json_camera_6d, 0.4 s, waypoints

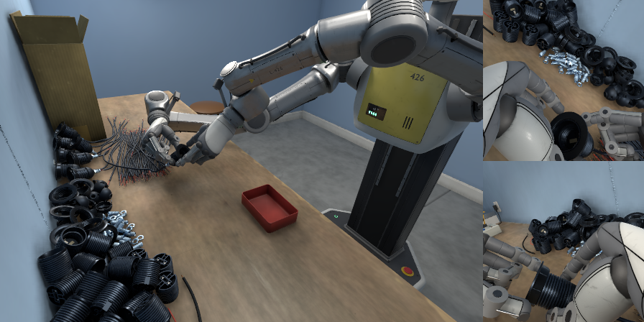R -185 -8 725, 65 75 -11, -47 29 -83, 17, tips 15 26 133, 17 71 135, 7 48 68, -11 46 60. L -155 -24 706, -76 36 54, 15 -71 69, 44, tips 12 -9 134, 16 -92 136, 7 -47 79, -11 -44 70. Camera 455, 4 -86 -51
{"right": {"position": [-0.185, -0.008, 0.725], "rotation": [0.597, -0.589, -0.544, -0.474, 0.289, -0.832], "gripper": 0.017, "thumb": [0.015, 0.026, 0.133], "index": [0.017, 0.071, 0.135], "middle": [0.007, 0.048, 0.068], "ring": [-0.011, 0.046, 0.060]}, "left": {"position": [-0.155, -0.024, 0.706], "rotation": [-0.627, -0.610, -0.484, 0.152, -0.705, 0.692], "gripper": 0.044, "thumb": [0.012, -0.009, 0.134], "index": [0.016, -0.092, 0.136], "middle": [0.007, -0.047, 0.079], "ring": [-0.011, -0.044, 0.070]}}

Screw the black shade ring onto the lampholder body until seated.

{"right": {"position": [-0.185, -0.007, 0.725], "rotation": [0.597, -0.589, -0.545, -0.473, 0.290, -0.832], "gripper": 0.002, "thumb": [0.019, 0.065, 0.117], "index": [0.024, 0.031, 0.115], "middle": [0.007, 0.048, 0.068], "ring": [-0.011, 0.045, 0.060]}, "left": {"position": [-0.155, -0.023, 0.707], "rotation": [-0.532, 0.135, -0.836, -0.368, -0.926, 0.085], "gripper": 0.044, "thumb": [0.012, -0.009, 0.134], "index": [0.016, -0.093, 0.136], "middle": [0.007, -0.047, 0.080], "ring": [-0.011, -0.043, 0.071]}}
